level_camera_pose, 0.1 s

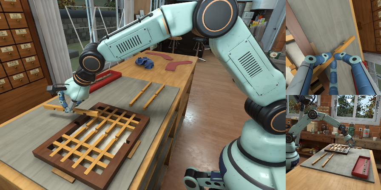R -284 341 490, -54 83 13, -21 -29 93, 9, tips 0 -14 147, 9 5 144, -12 8 146. Base. Camera 1275, 2 49 87, 100 -3 0
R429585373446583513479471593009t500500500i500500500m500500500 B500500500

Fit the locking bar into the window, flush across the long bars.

R442586365447583518486471595000t500503498i499500500m503496498
